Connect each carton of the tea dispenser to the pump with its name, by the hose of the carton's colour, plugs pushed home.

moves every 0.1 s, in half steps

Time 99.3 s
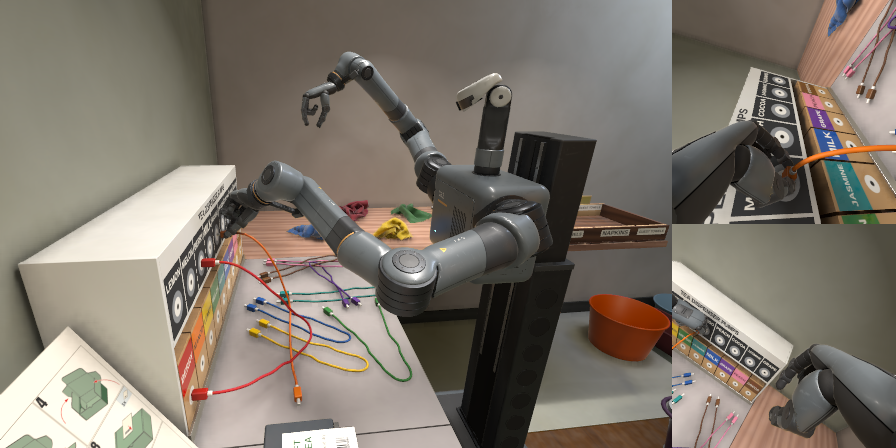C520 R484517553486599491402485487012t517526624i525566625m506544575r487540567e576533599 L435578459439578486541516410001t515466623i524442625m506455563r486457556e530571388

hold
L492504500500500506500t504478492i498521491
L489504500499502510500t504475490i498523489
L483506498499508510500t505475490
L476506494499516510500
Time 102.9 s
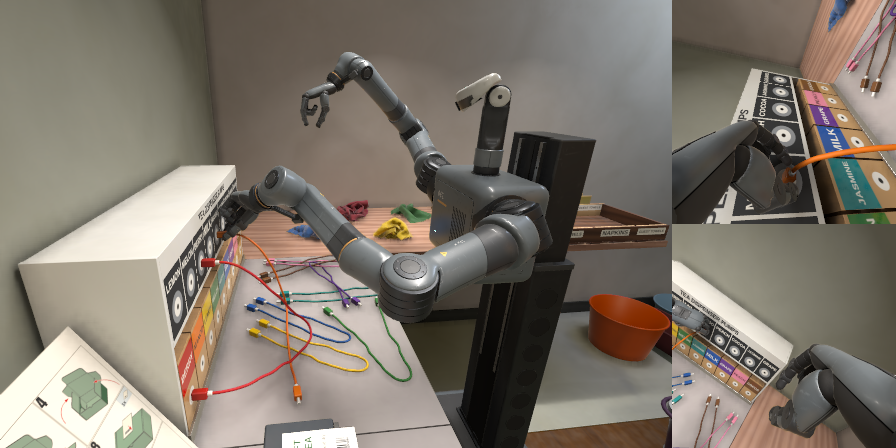C520 R484517553486599491402485487012t517526624i525566625m506544575r487540567e576533599 L434578458434573485540518410012t516474624i525434625m506456574r487460566e532572386

L535486500501496499500
L546488491501490496500
L554492471503476491500
L561502453505462486500
L558512434508454483500
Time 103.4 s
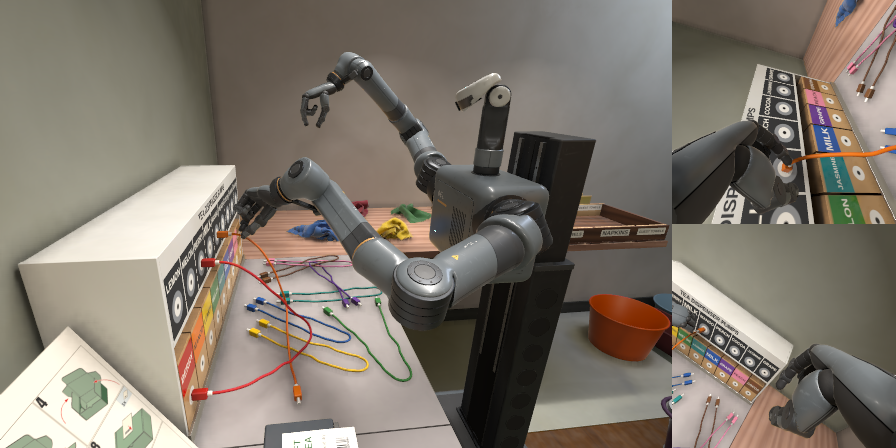C520 R484517553486599491402485487012t517526624i525566625m506544575r487540567e576533599 L448575452441577477555518418012t516474624i525434625m506456575r487460566e536572380

L555520423508452483500
L554526419507452484500
L555528420507452484500
L557530422508452483500
L559530421509452484500
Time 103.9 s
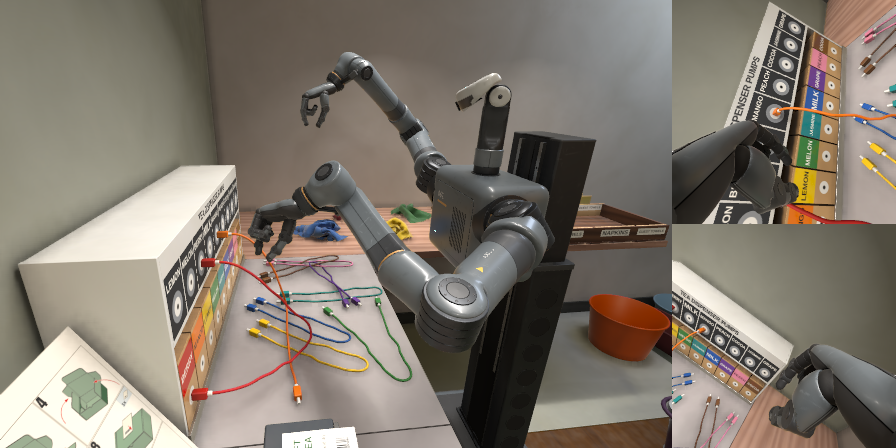C520 R484517553486599491402485487012t517526624i525566625m506544575r487540567e576533599 L464581430465586463586514451012t516474624i525434625m506456575r487460566e546574370

L561532423509452487500e577496441
L560536424509450487500e580498443
L554546427509450487500
L547558429510448490500
L536574435511448491500
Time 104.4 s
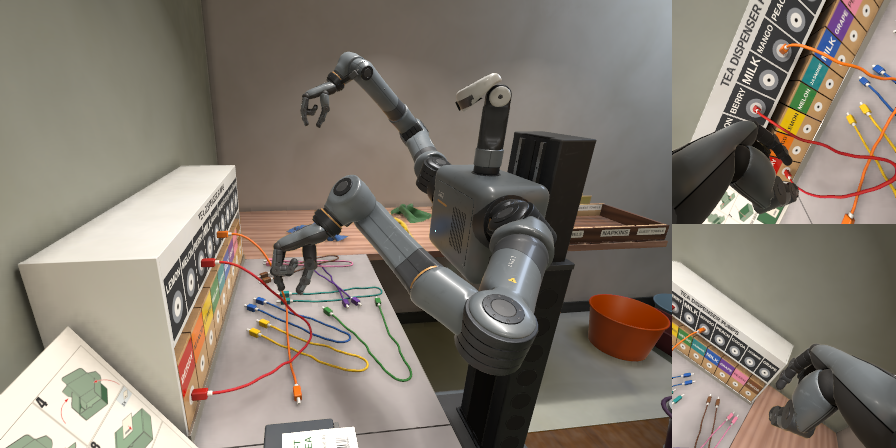C520 R484517553486599491402485487012t517526624i525566625m506544575r487540567e576533599 L480592409491592462600507494012t516474624i525434625m506456575r487460566e559576361

L525584441513448495500
L512594451511450497500
L503600462511454500500
L496604472510458504500e545530490
L494600480507464507500
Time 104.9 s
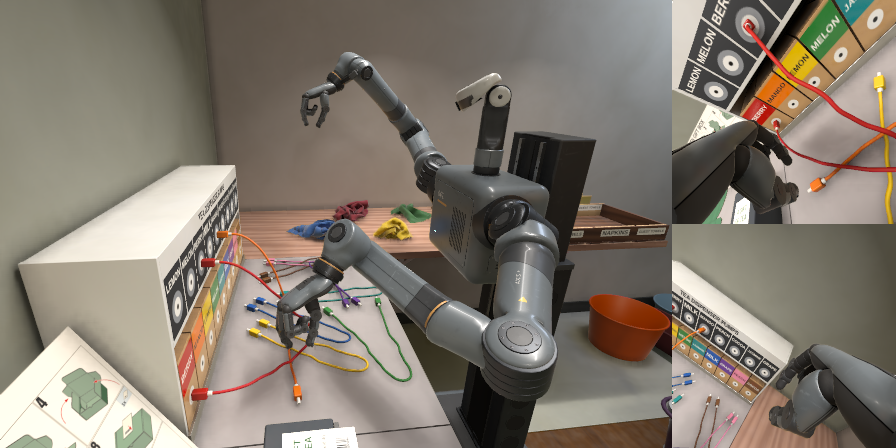C520 R484517553486599491402485487012t517526624i525566625m506544575r487540567e576533599 L484616397506596472592505538012t516474624i525434625m506456575r487460566e566585360

L490584490503480506500
L491564497501494501500
L493538502
L497518503
hold
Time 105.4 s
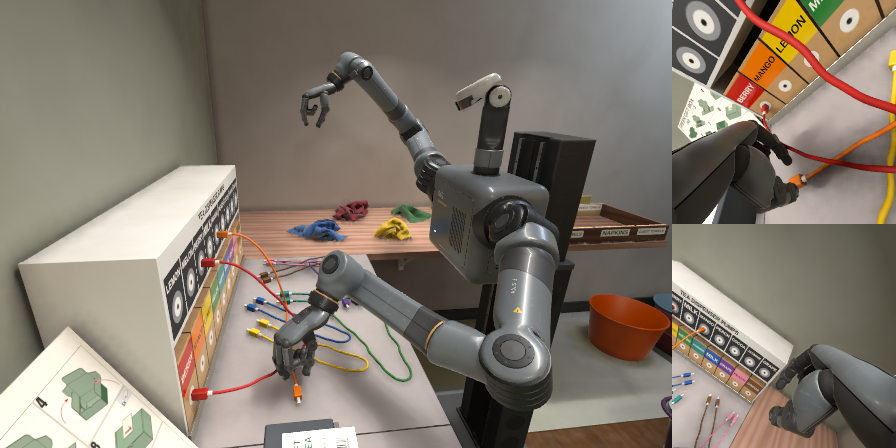C520 R484517553486599491402485487012t517526624i525566625m506544575r487540567e576533599 L483630395506596475588506546012t516474624i525434625m506456575r487460566e568591361

hold
hold
L497502503
L499504501
L500516494500498500500
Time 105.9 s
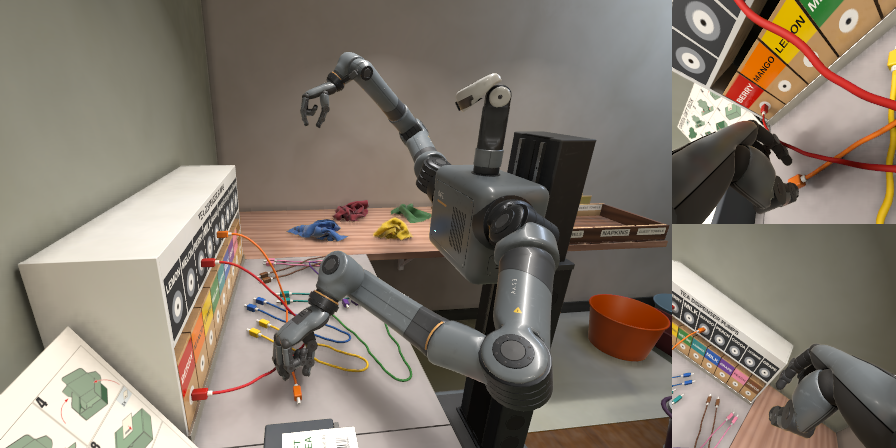C520 R484517553486599491402485487012t517526624i525566625m506544575r487540567e576533599 L483631395506597475589506546012t516474624i525434625m506456575r487460566e568591361

L501528490
L502532489
L501530490499500501500
L500524494
L501520499500500500500
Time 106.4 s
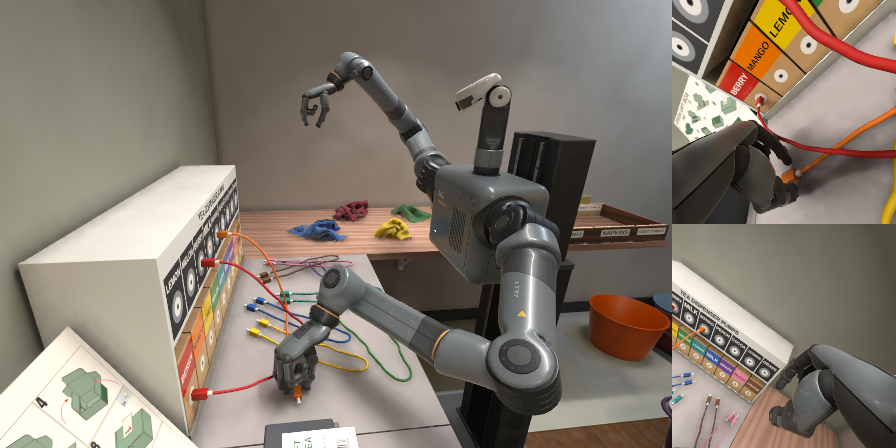C520 R484517553486599491402485487012t517526624i525566625m506544575r487540567e576533599 L483637392506596474588507547012t516474624i525434625m506456575r487460566e571593361

L500512500
hold
hold
Lt501500500
hold
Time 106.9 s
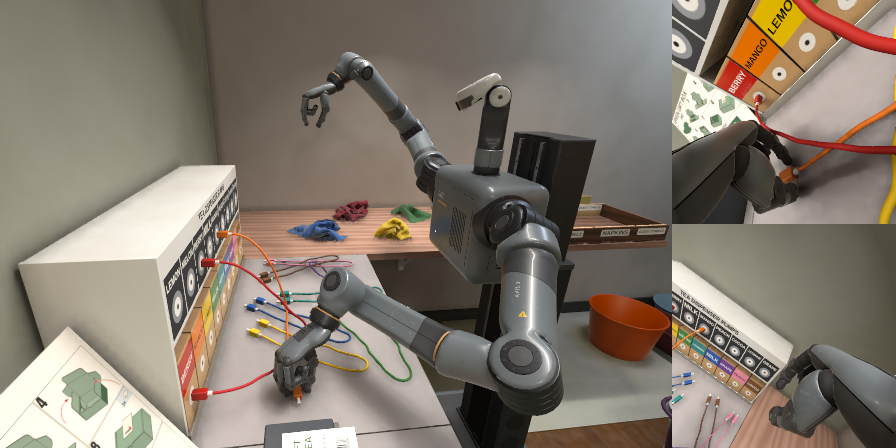C520 R484517553486599491402485487012t517526624i525566625m506544575r487540567e576533599 L483638392506596474588507547012t516474624i525434625m506456575r487460566e571593361

hold
L499506501
hold
hold
Lt500495500i499505500
hold
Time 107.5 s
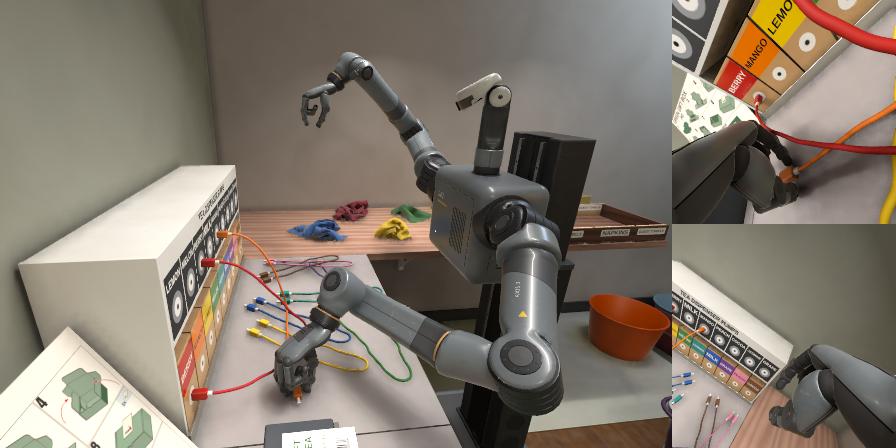C520 R484517553486599491402485487012t517526624i525566625m506544575r487540567e576533599 L484638392506596474588507547012t516474624i525435625m506456575r487460566e571593361

Lt500495500i499505500
Lt501495500i500505500
Lt501495500i500505500
Lt501495500i500506500
Lt501495499i500506498
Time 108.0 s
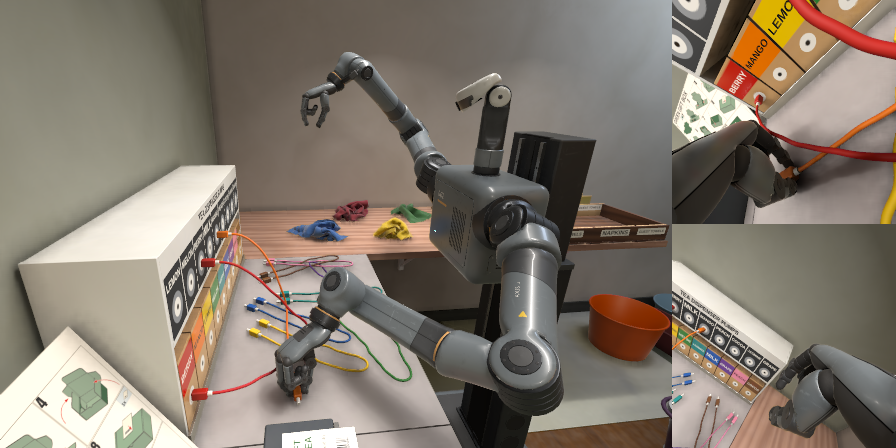C520 R484517553486599491402485487012t517526624i525566625m506544575r487540567e576533599 L483638392506596474588507547003t516468624i525440626m506456575r487460566e571593361

Lt502487496i499514495m500500498r500500498
Lt502480493i498520491m500500497r500500497
Lt502479493i498521491m500500497
Lm500500497r500500497
Lm500500497r500500497
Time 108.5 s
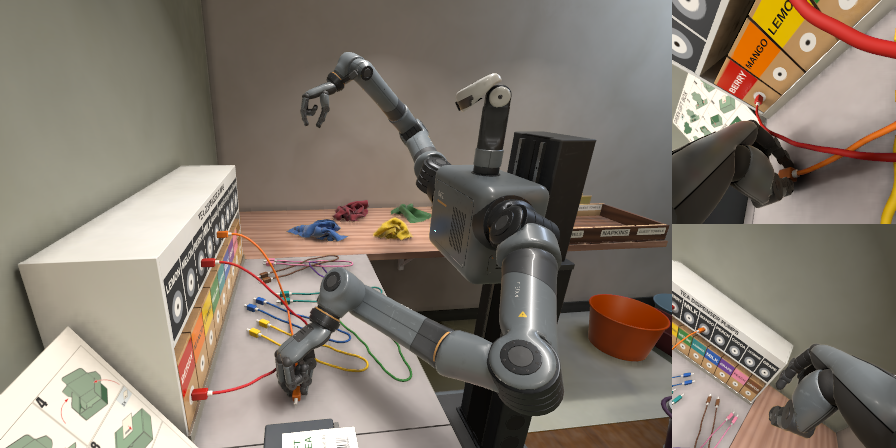C520 R484517553486599491402485487012t517526624i525566625m506544575r487540567e576533599 L483638392505596474588507547000t512466623i524442625m506456571r487460563e571593361

Lt506481494m500500497r500500497
hold
Lm500500497r500500497
hold
hold
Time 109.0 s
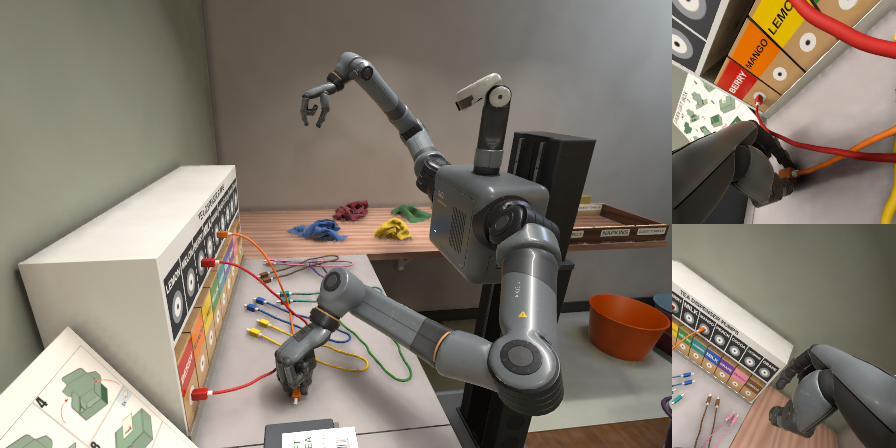C520 R484517553486599491402485487012t517526624i525566625m506544575r487540567e576533599 L483638392505596474588508547000t512466623i524442625m506456566r487460558e571593361

L500502503499514499500m500500497r500499499
L503500503499528499500
L503502503500536500500
L500504503499536499500t506487496i499515494m500499499r500499499e547456470
L497506506487522499500t505491498i499510497
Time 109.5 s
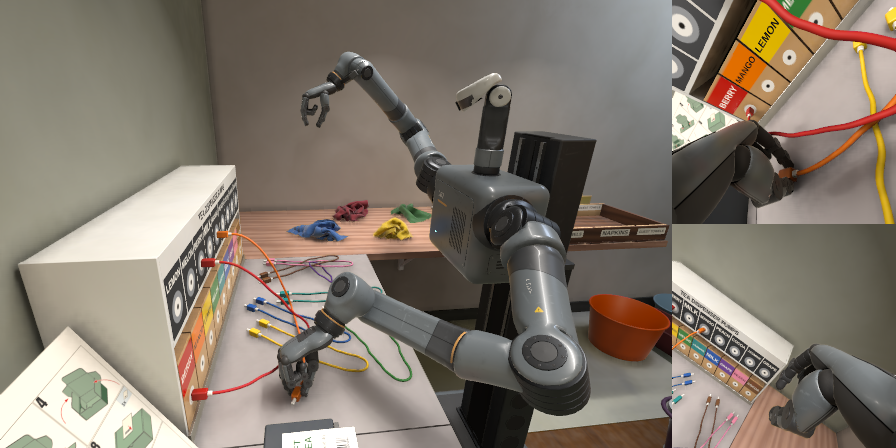C520 R484517552486599491402485487012t517526624i525566625m506544575r487540567e576533599 L484638391499596471597507523001t513466623i524442625m506455563r487458557e577588357

L497508509473508502500r500499499
L499510510466502501500t504489497i499512496r500499499
L499510510465500500500t505487496i499513495
L499512507465498500500t505485496i499515494
L499514507463498501500t505483495i499517493
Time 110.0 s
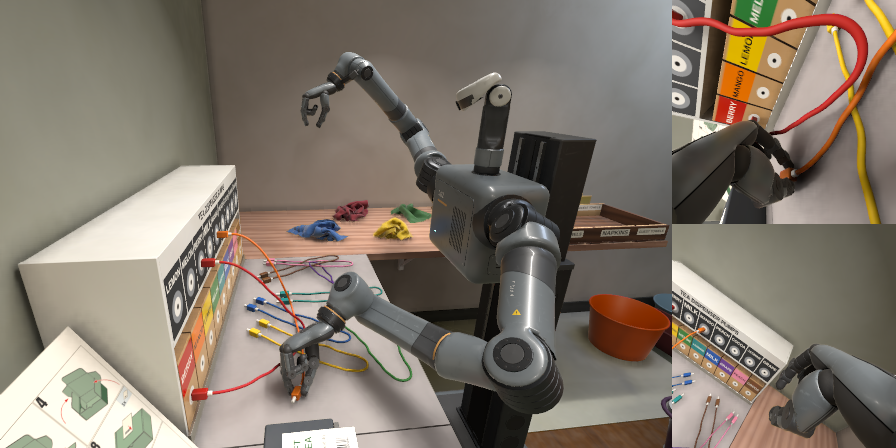C520 R484517553486599491402485487012t517526624i525566625m506544575r487540567e576533599 L483638392497584447597514518002t513467624i524443625m506455563r486457556e570592361

L499514507466500501500t505481494i498518492
L500514506469500501500t505479493i498519492
L499514504479500499500
L499512501490498499500
L500512500e515486484
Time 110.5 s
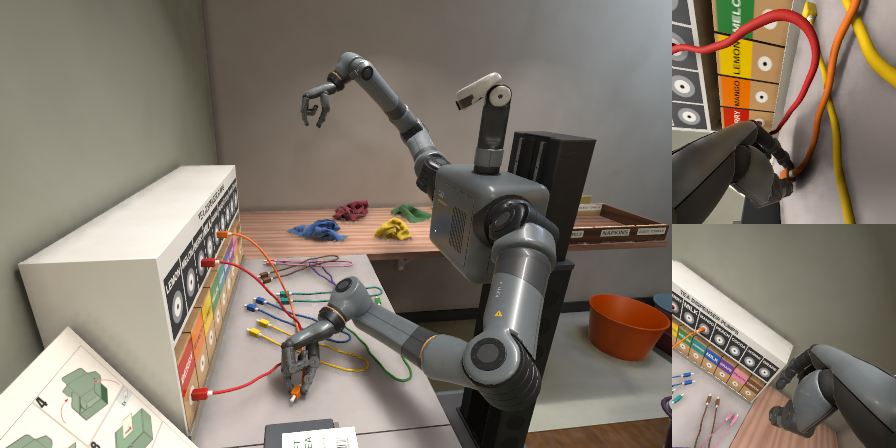C520 R484517553486599491402485487012t517526624i525566625m506544575r487540567e576533599 L483638393496571429597519514001t511466623i524443625m506455563r486457556e565596366

L500512500499500499500
hold
hold
hold
Lt507485496i499515494
Lt506488497i499512496
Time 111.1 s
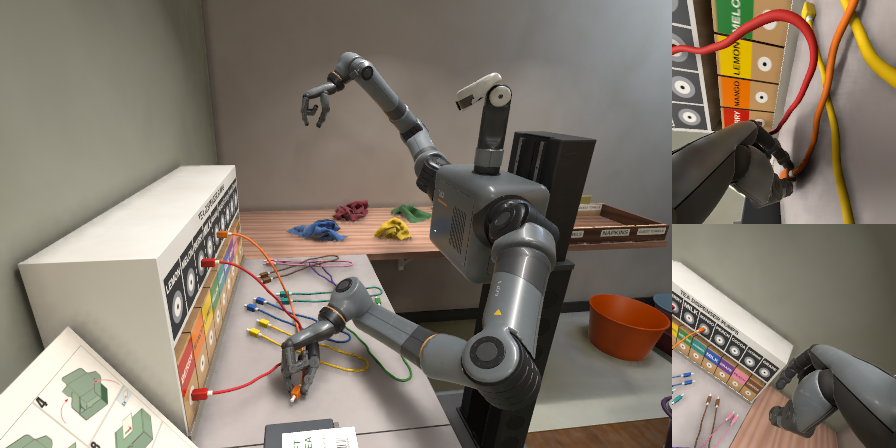C520 R484517553486599491402485487012t517526624i525566625m506544575r487540567e576533599 L483638393496570429597519514001t512467623i524443625m506455563r486457556e564595365

Lt506490498i499509497
Lt505492498i499508497
Lt505492499i499507498m500500502r500500501
Lt505493499i500506498m500501503r500501503
Lt505493499i500505499m500501503
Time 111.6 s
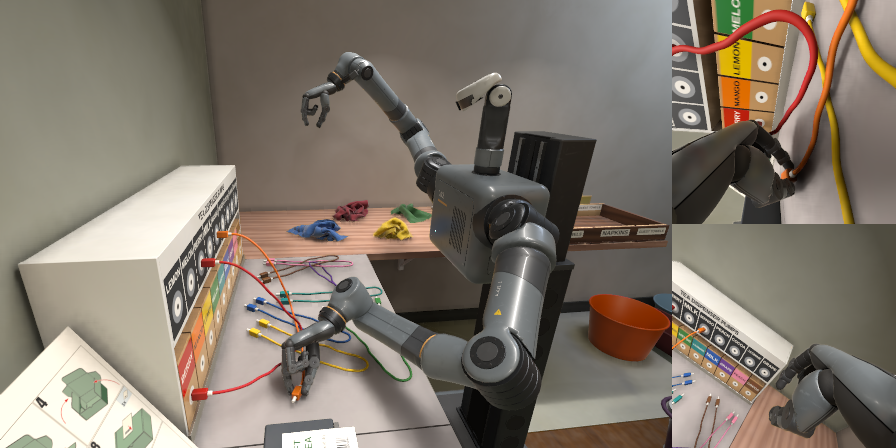C520 R484517553486599491402485487012t517526624i525566625m506544575r487540567e576533599 L483638393496570429597519514003t513469624i524443625m506456565r487458558e565595365

Lm500501503r500501503
Lt504493499m500500503r500501503
Lm500500503
Lr500500502
Lm500500502r500500502
Lt503491498i499506498m500500502
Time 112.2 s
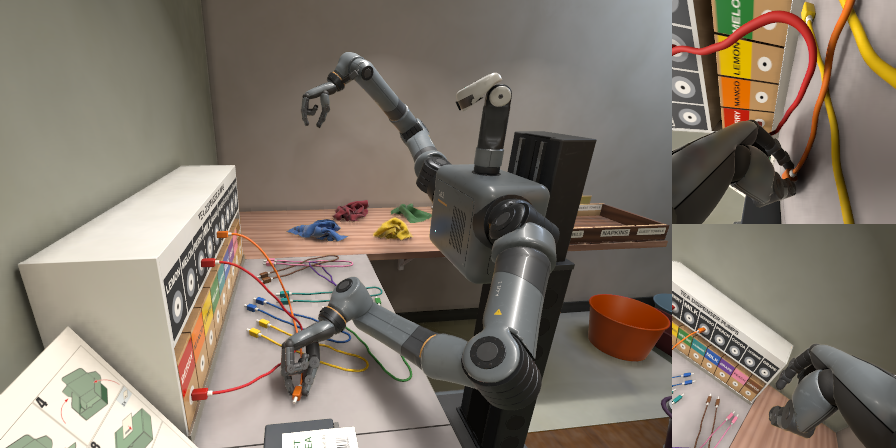C520 R484517553486599491402485487012t517526624i525566625m506544575r487540567e576533599 L483638393496570429597519514003t514469625i524443626m506456570r487459563e565595365

Lt504485496i499512496m500500501
L500508500t504479494i498518493m500500498r500500498
L509496505t505476492i498520491m500500497r500500497
L519482512i498521490m500500497
L532470524503502497500t506481494i499519492m500500497r500500497
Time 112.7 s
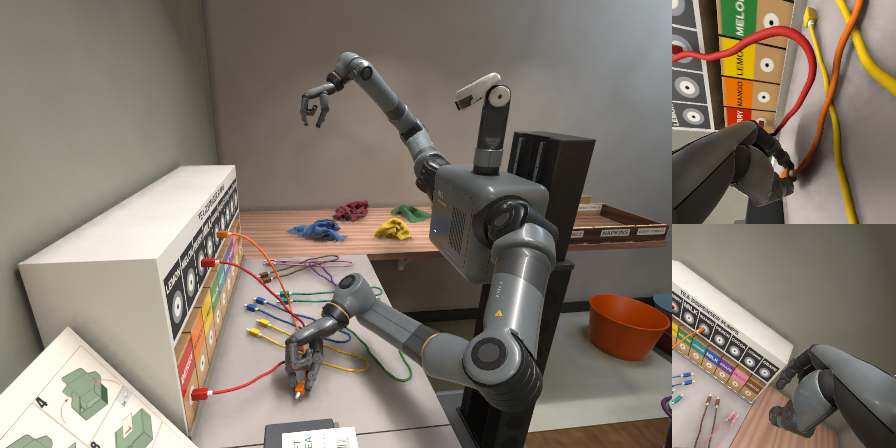C520 R484517553486599491402485487012t517526624i525566625m506544575r487540567e576533599 L485636394497570429597519514000t512466624i524443626m506456568r487459560e565595365

L541466535507508496500t506487496i499513495m500500497
L537466545510520490500t506488497i499511496m500500497r500499497
L524472550511532485500
L514482549509538484500m500499498
L510490542507538484500i499513495r500499499
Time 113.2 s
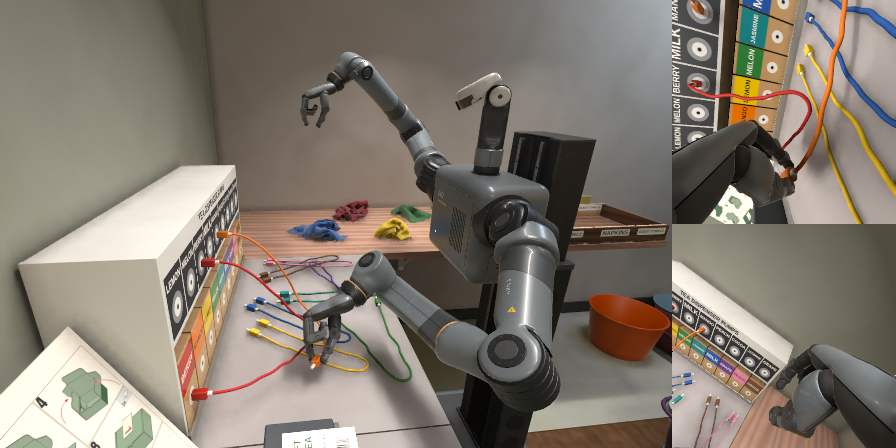C520 R484517553486599491402485487012t517526624i525566625m506544575r487540567e576533599 L493628406488577437599507490001t513467624i524442626m506455564r487458557e568591361

L505496527504526490500t504488497i499512496e536456468
L501500514501514496500t504487496i499513495
Lt504488497i499512496
hold
hold
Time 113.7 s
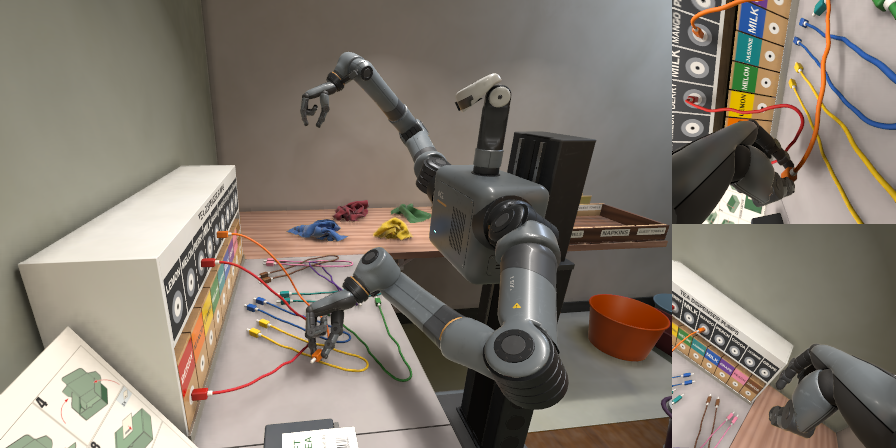C520 R484517553486599491402485487012t517526624i525566625m506544575r487540567e576533599 L494628408485578439598504480002t514467624i524442626m506455563r486457556e569588359

hold
hold
hold
hold
R502504507 L497502506 B500500501
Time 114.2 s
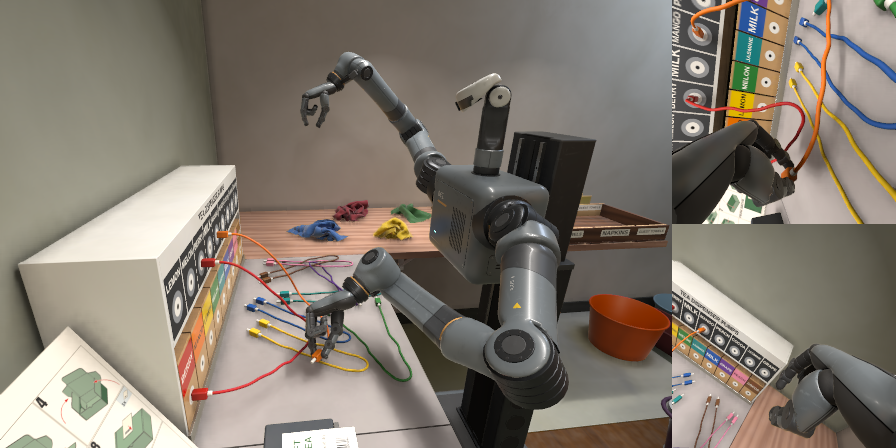C520 R484517553486599491402485487012t517526624i525566625m506544575r487540567e576533599 L494628408485578439598504481002t514467624i524442626m506455563r486457556e569588359

R502504510 L496502510 B500500504
R503504511499502499500 L495504512500502500500 B500500508
R505506513 L493504513 B500500514
R506506514500502500500 L492502514500502500500 B500500518
R508504518500504500500 L489502517500504500500 B500500520
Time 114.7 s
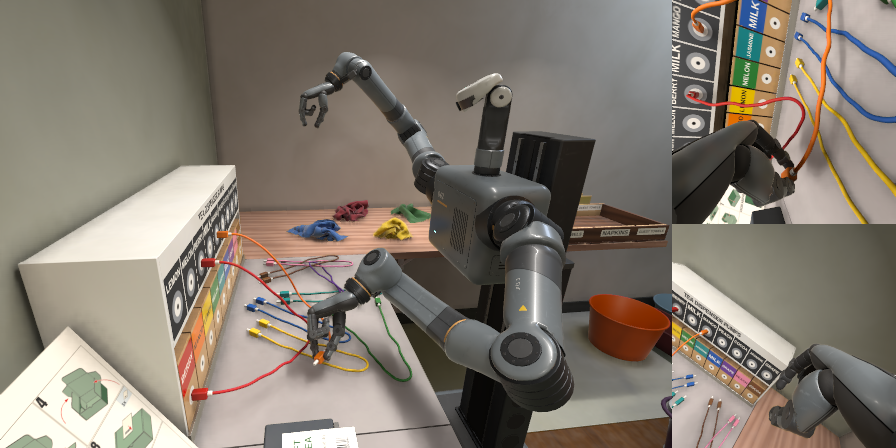C520 R482517550486599491402485484012t517526624i525566625m506544575r487540567e574533598 L495627406486578439598504483002t514467624i524442626m506455563r486457556e572589359

R512504525500506500500 L485504522500506500500 B500500521
R517504532501506499500 L483502530500506500500 B500500521
R517504538501506499500 L480500533500508500500 B500500521
R517504538500508500500 L480502533500508500500 B500500519
R518504536499508499500 L480504533501508501500 B500500517
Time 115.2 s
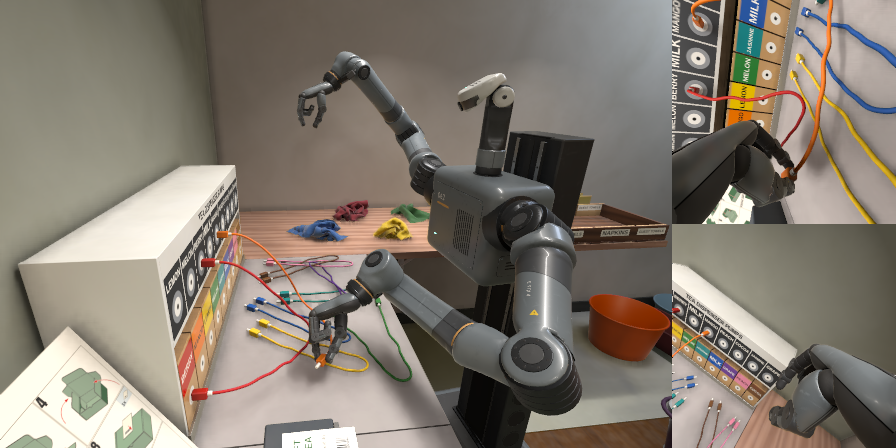C520 R481517549486599491403485483012t517526624i525566625m506544575r487540567e571534596 L496628405487578439599504484002t514467624i524442626m506455563r486457556e575592360

R518504533499506499500 L481502532501508501500 B500500515
R514504532500506500500 L483502528500506500500 B500500512
R511506526 L485502525500504500500 B500500507
R509506522501504499500 L488502522500504500500
R508504521500504497500 L489504517500504500500
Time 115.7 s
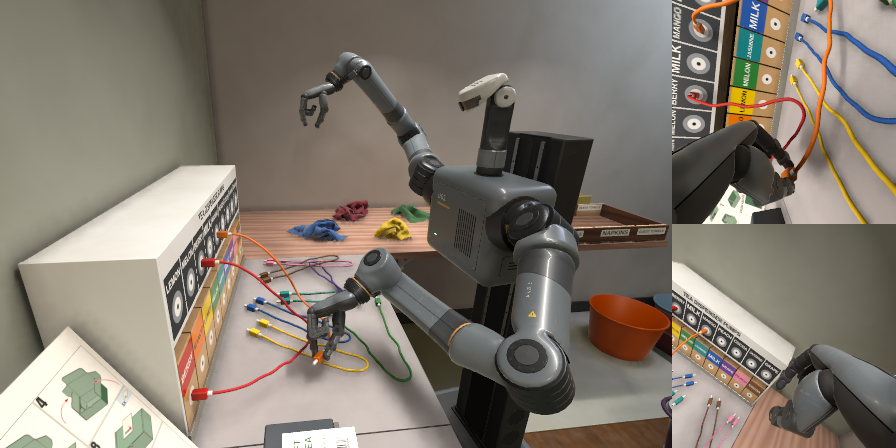C520 R483517551486599491402485485012t517526624i525566625m506544575r487540567e573536595 L495627407486578439598504482002t514467624i524442626m506455563r486457556e575594362

R505504515 L492504514500504500500
R503504511500502500500 L493502510
hold
hold
hold
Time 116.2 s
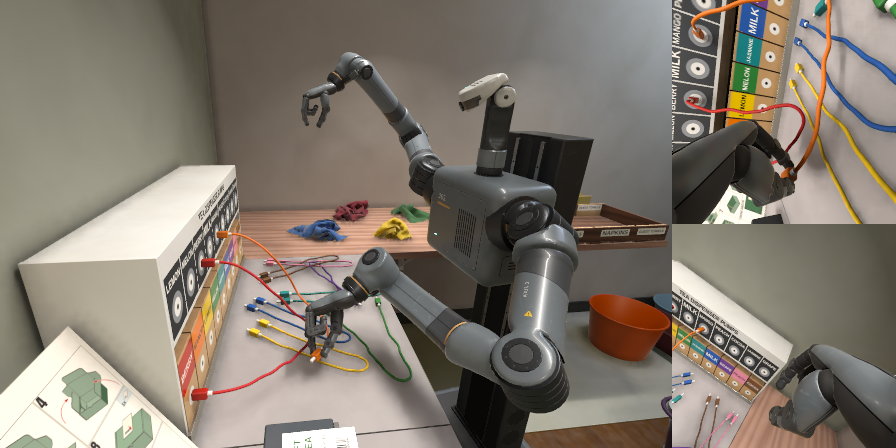C520 R484517553486599491402485487012t517526624i525566625m506544575r487540567e574536595 L493627409485578439598504481002t514467624i524442626m506455563r486457556e573594363

R500504506500500500500 L514486508500516503500
L533470512502530507500
L544460514500532511500
L545458520499528516500e605494467
L532466527498520517500t503487497i499514495e617588516
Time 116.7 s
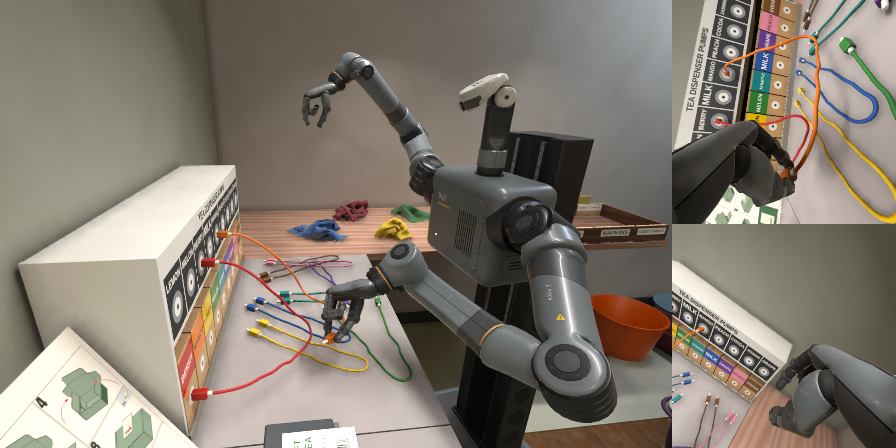C520 R485517554486599491402485487012t517526624i525566625m506544575r487540567e575536595 L502618412463575445590513458002t514467624i524442626m506455563r486457556e585591357

L520474519496510516500t503486496i499516494e627652572
L514480502495500514500t503483495i498518493e629654611
L511490491493494510500t504481494i498520492e605598592
L507498493t505479493i498521490e574542550
Li498522490e550510514
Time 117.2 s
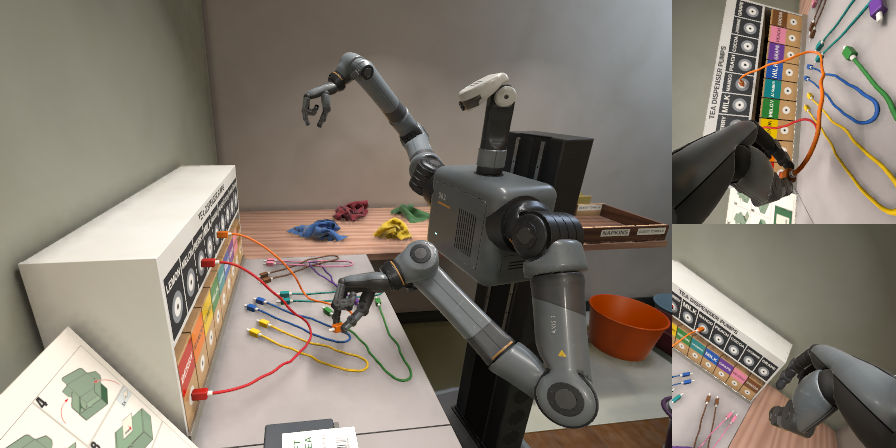C520 R485517554486599491402485487012t517526624i525566625m506544575r487540567e575536595 L506614413457570444588519456000t511466624i524444626m506455563r486457556e604623379

Lt507479493
L497504503500500500500t508479493
hold
hold
hold
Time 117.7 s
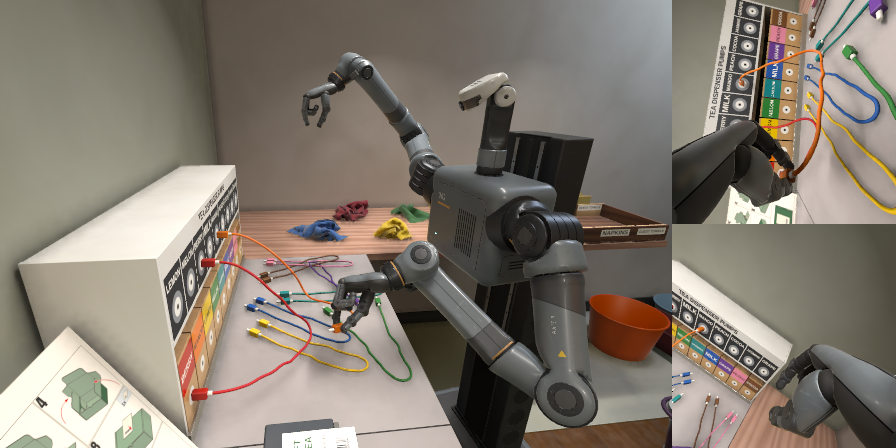C520 R485517554486599491402485487012t517526624i525566625m506544575r487540567e575536595 L506614413457570443588519456000t510466623i524444626m506455563r486457556e605624380

hold
Lt509479493
hold
hold
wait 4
Lt510479493
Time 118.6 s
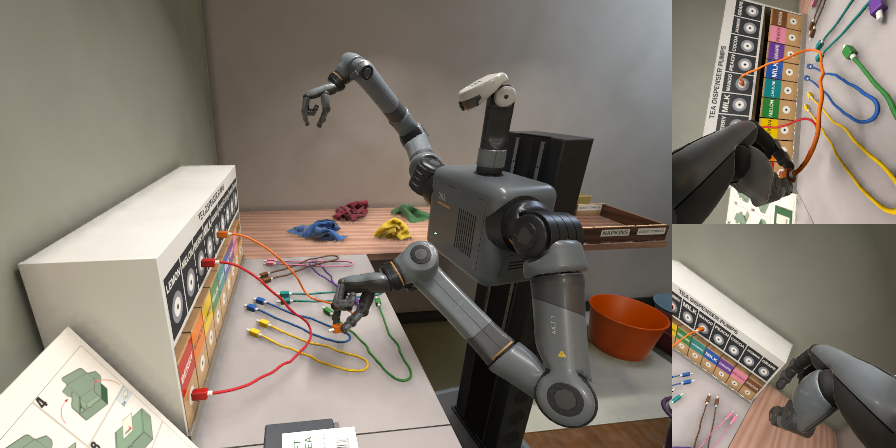C520 R484517554486599491402485487012t517526624i525566625m506544575r487540567e575536595 L506615413457570443588519456000t511466624i524444626m506455563r486457556e605624381

L487500499
L463492487501500499500
L437484471503500497500
L416480458504500496500t508481494i498519492
L410476449505504494500t508483495i499517493
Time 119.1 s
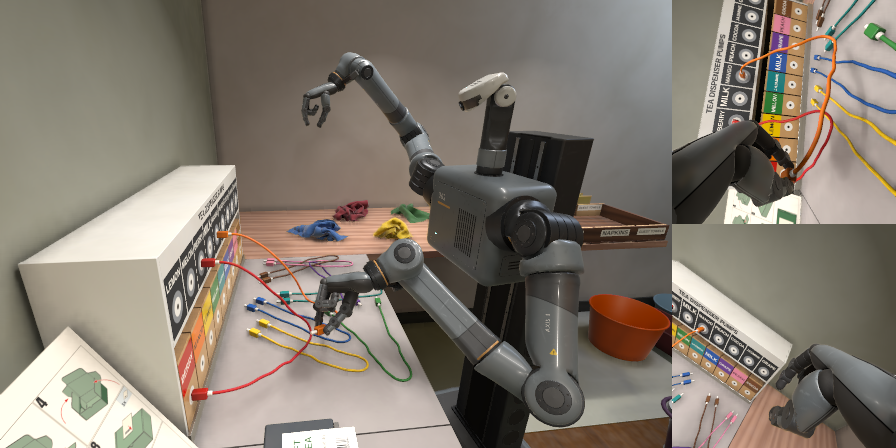C520 R484517554486599491402485487012t517526624i525566625m506544575r487540567e575536595 L494611407458572445588518456001t513466624i524443626m506455563r486457556e595622379

L410474441510510493500t508481494i498519492
L410478441510518493500t507479493i498521490
L405490452504528496500t507478493i498522490
L403510472501538501500
L412542500497548506500
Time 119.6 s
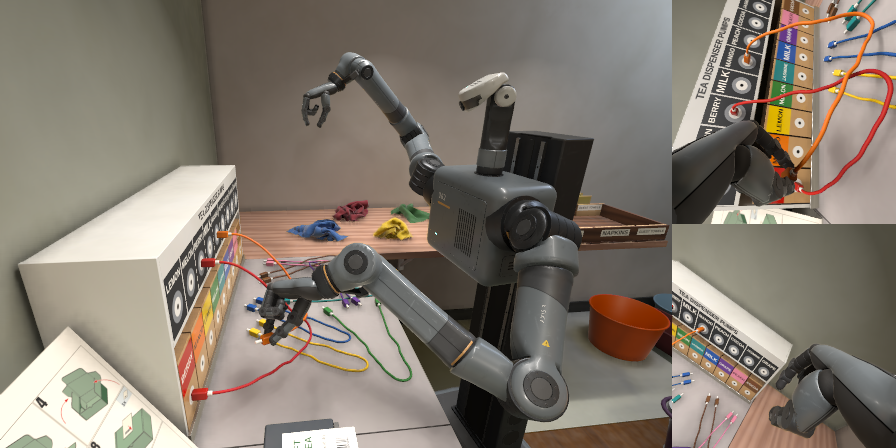C520 R485517554486599491402485487012t517526624i525566625m506544575r487540567e575536595 L469608394452577458579516440001t513466624i524443626m506455563r486457556e582612372

L423564518496550507500
L432574524495548509500
L437566518495536509500
L445548509
L458530504
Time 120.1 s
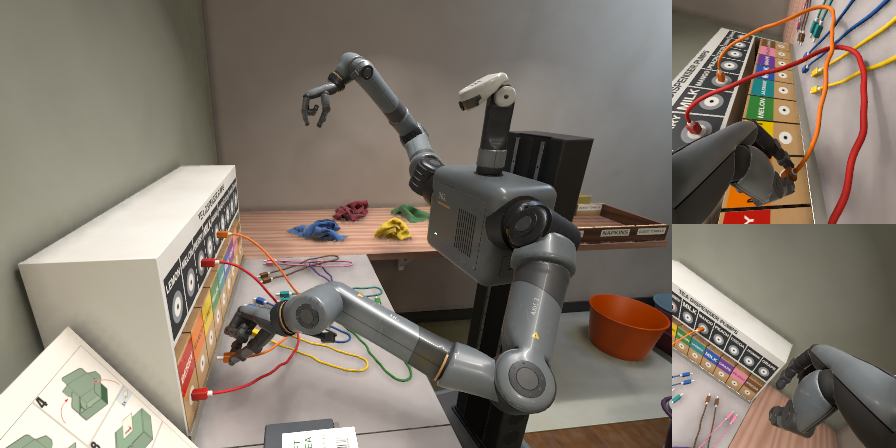C520 R484517554486599492402485487012t517526624i525566625m506544575r487540567e575536595 L450622397436573474553517417001t513466624i524443626m506455563r486457556e575608372

L477518504500502500500
L492508503t507480494i499520492
Lt506486496i499515494
Lt506488497i499512495
Li499513495
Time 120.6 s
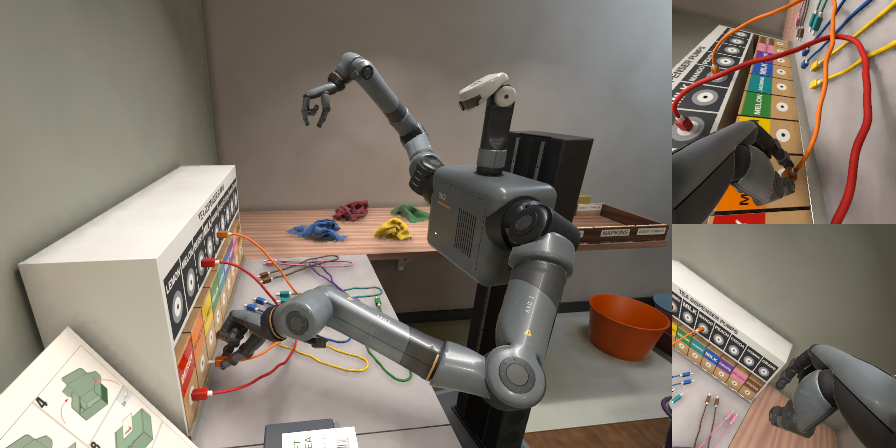C520 R485517554486599491402485487012t517526624i525566625m506544575r487540567e575536595 L447624397436572475552517417001t514467624i524442626m506455563r486457556e573607373

Lt505488497
Lt504488497
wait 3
R499504501 L500504503
hold
Lt503488497
hold
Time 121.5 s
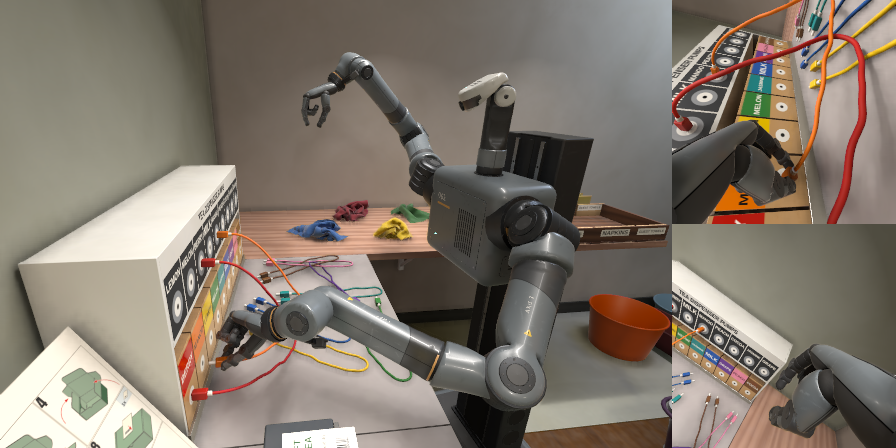C520 R485517553486599491402485487012t517526624i525566625m506544575r487540567e575536595 L448624397436572474552517417002t515467624i524442626m506455563r486457556e573607373

hold
L496504502503512491500e502478477
L492504500505524483500
L489500500505528480500t503487496i499514495
L489500500505528480500t503485495i499516494
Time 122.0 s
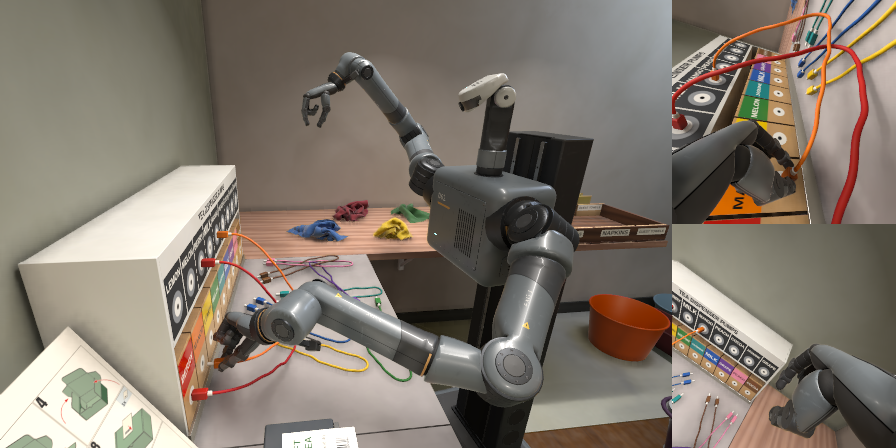C520 R484517553486599491402485487012t517526624i525566625m506544575r487540567e575536595 L446625397440579485542515411002t515467624i524442626m506455563r486457556e568601370

R497504503 L490498502504518487500t503483495i499517493
L489500503t503482494i498519492
L487502502t504484495i499517493
L486502501t505489498i499512496
L487502502
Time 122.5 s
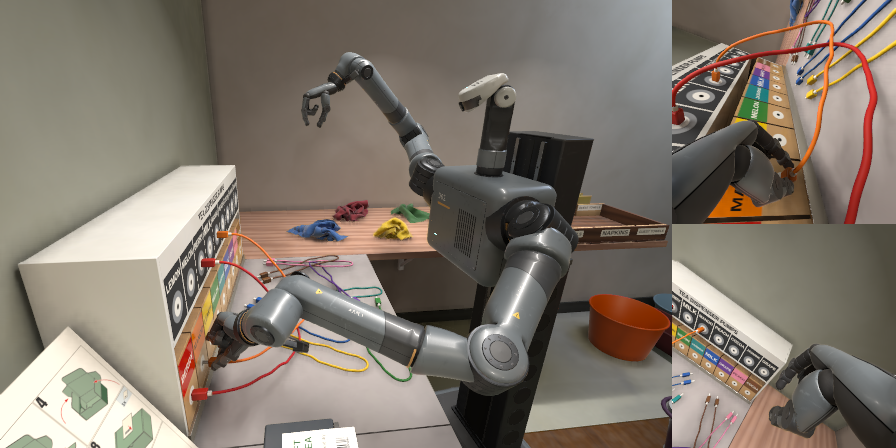C520 R484517553486599491402485487012t517526624i525566625m506544575r487540567e574536595 L444625397444582491536514408001t512466624i524443626m506455563r486457556e562596371

L486502501t505486496i499514495
L486504501t504482495i499514495
Lt504480494i499515494
Lt504478493i499517493
Lt504477492i498518492
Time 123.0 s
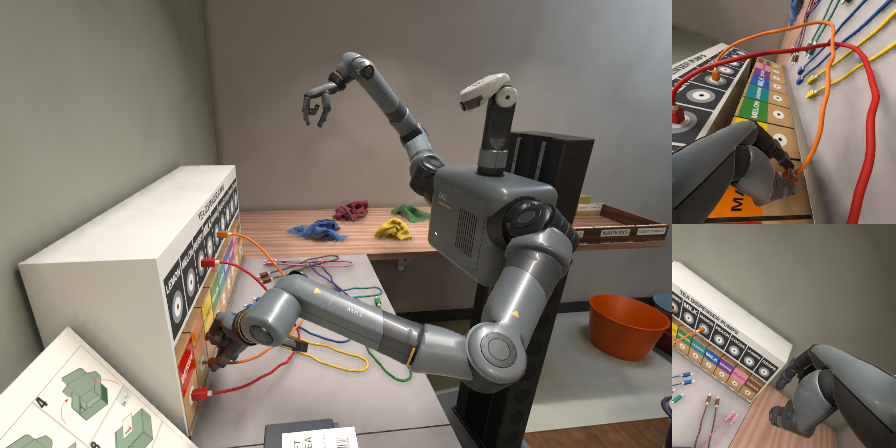C520 R485517553486599491402485487012t517526624i525566625m506544575r487540567e574536595 L443625397444583491536514408002t514468624i524444625m506455563r486457556e562596372

Lt505476492i499519492
hold
hold
L500502503
L512502505
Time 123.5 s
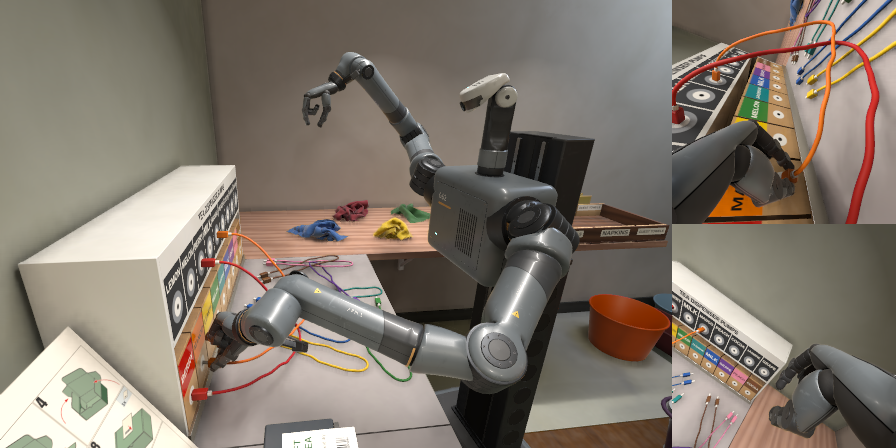C520 R485517553486599491402485487012t517526624i525566625m506544575r487540567e574536595 L444625397444583491536514408001t512468624i524445625m506455563r486457556e562596371

L509504505500496500500
L504502504500492500500t507483495i499515494
R501502501 L501502501t507488497i499510496
R499504501 L499504499497498500500
L493504499i499512496
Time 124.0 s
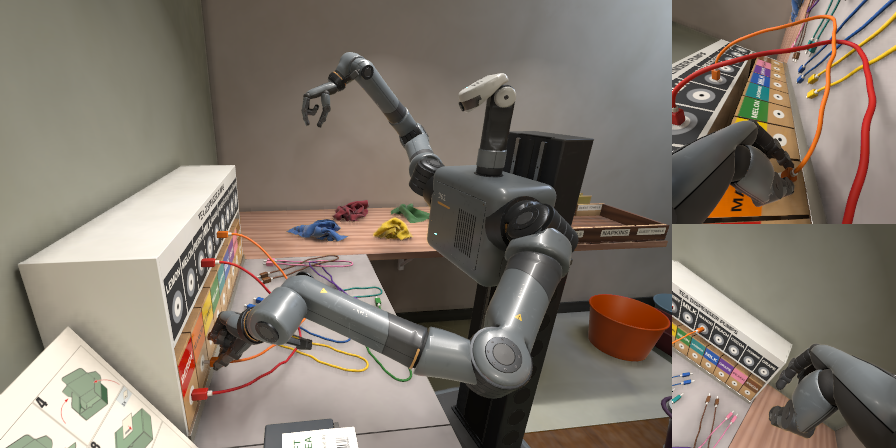C520 R485517554486599491402485487012t517526624i525566625m506544575r487540567e575536595 L445625397444582489539514409001t513467624i524442626m506455563r486457556e564597371

R496504502 L489502500
L487502502
L489500500
L492502500t504486496i499515494
R497506503 Lt503484495i499517493
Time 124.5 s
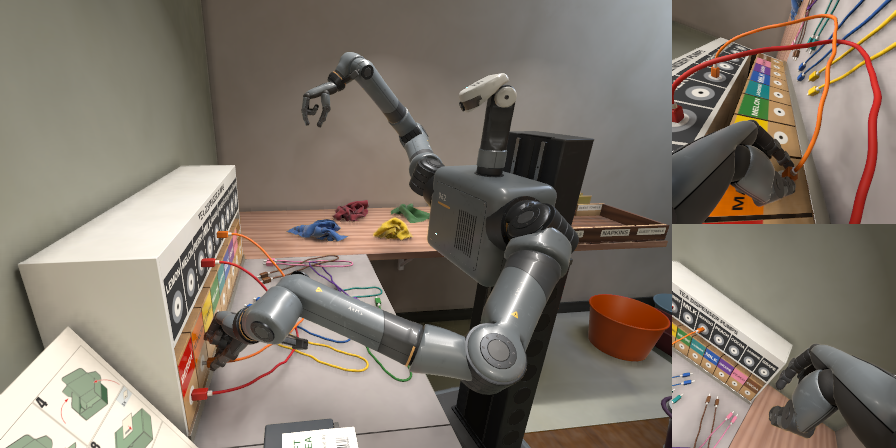C520 R485517553486599491402485487012t517526624i525566625m506544575r487540567e574536595 L443625397444582488539513409002t514467624i524442626m506455563r486457556e562597372

R497506503 L493504502t503482495i498518493
Lt504480494i499519492
Lt505478493i499521491
hold
L494502500500500503500t505475491i498524489
